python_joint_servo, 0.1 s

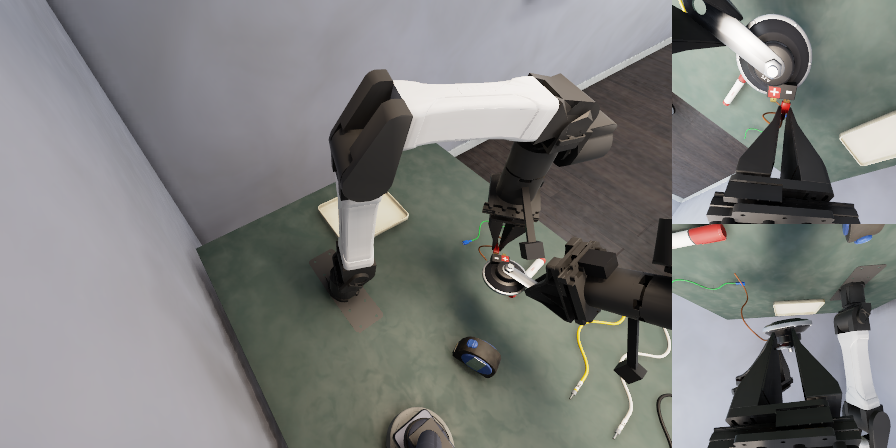R joints 52 2 101 35 62 -35, 267 62 990, -1 75 -66, -99 -10 -10, 19. L joints 23 -2 96 79 87 59, 288 154 988, 9 -10 -99, -58 80 -13, 8. Camera -119 61 1457, 33 50 -80, 83 -55 0
right.servo_j([0.912, 0.039, 1.766, 0.611, 1.081, -0.615])
right.gripper.move(0.019)
left.servo_j([0.395, -0.031, 1.675, 1.378, 1.514, 1.027])
left.gripper.move(0.008)

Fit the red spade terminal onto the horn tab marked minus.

right.gripper.move(0.009)
left.servo_j([0.394, -0.051, 1.698, 1.367, 1.512, 1.056])
left.gripper.move(0.000)
